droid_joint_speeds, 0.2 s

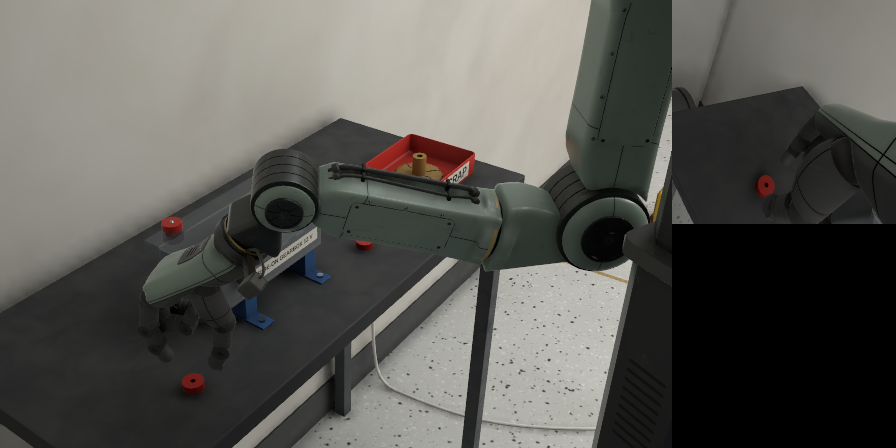R joints -64 -5 109 -10 -68 16, 298 410 856, 0 0 -100, 66 75 0, 27, tips 20 24 149, 20 88 150, 8 52 89, -13 49 79. Torso joints 735. Camera -471 643 1528, 74 -42 -53, -50 -87 0

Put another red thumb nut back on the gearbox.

[0.02, -0.02, -0.14, 0.10, 0.17, -0.15, 0.77, 0.000, 0.000, 0.000, 0.000, 0.000, 0.000, 0.000, 0.000, 0.000, 0.000, 0.000, 0.000, 0.000]
